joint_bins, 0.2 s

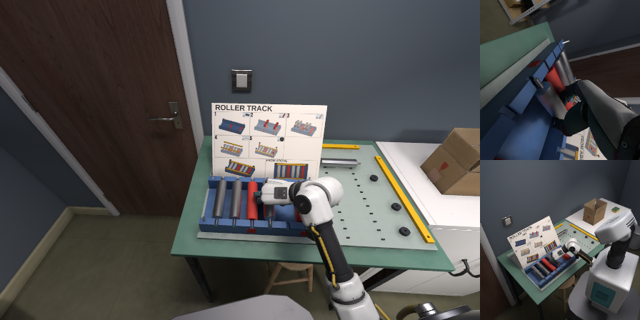R joints -2 16 127 42 -79 -69, 434 -197 76, 52 -9 -85, 25 97 5, 29, tips 14 26 124, 23 70 125, 6 71 125, -10 43 56, -22 42 51. Torso joints 448. Base. Camera 71 -21 653, 69 -14 -71, -20 -98 0

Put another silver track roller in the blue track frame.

127 127 124 128 132 124 38 128 128 128 128 128 128 128 128 128 128 128 128 128 128 128 128 128 128 128
